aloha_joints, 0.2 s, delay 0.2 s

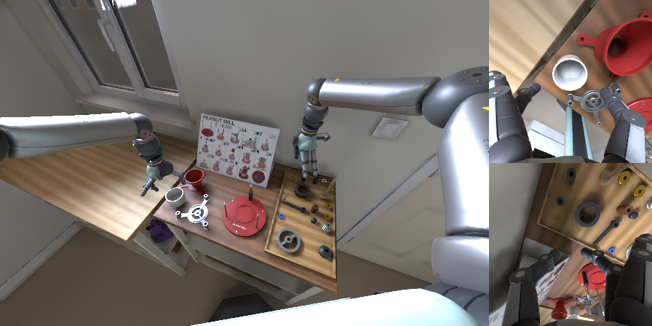R joints 112 36 -126 78 -70 22 -53, 618 -317 189, -1 1 -100, -100 -6 1, 32, tips 0 -26 145, 23 99 132, 0 24 147, -23 103 129. L joints 105 32 -126 82 -63 16 -119, 606 258 118, 0 -1 -100, 18 -98 1, 96, tips 0 58 145, 23 -99 132, 0 -56 146, -23 -102 129. Torso joints 825. Base. Camera 137 -10 694, 70 -9 -71, -13 -99 0
[1.829, 0.557, -2.205, 1.438, -1.094, 0.278, -2.077, 0.76, 0.000, 0.058, 0.145, 0.023, -0.099, 0.132, 0.000, -0.056, 0.146, -0.023, -0.102, 0.129, 1.948, 0.626, -2.208, 1.361, -1.227, 0.388, -0.930, 0.25, 0.000, -0.026, 0.145, 0.023, 0.099, 0.132, 0.000, 0.024, 0.147, -0.023, 0.103, 0.129, 0.825, 0.000, 0.000, 0.000]

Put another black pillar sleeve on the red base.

[1.829, 0.557, -2.205, 1.438, -1.095, 0.278, -2.078, 0.76, 0.000, 0.058, 0.145, 0.023, -0.103, 0.129, 0.000, -0.056, 0.146, -0.023, -0.103, 0.130, 1.847, 0.660, -2.237, 1.167, -1.180, 0.382, -0.914, 0.27, 0.000, -0.027, 0.146, 0.023, 0.103, 0.128, 0.000, 0.025, 0.147, -0.023, 0.103, 0.129, 0.825, 0.000, 0.000, 0.000]
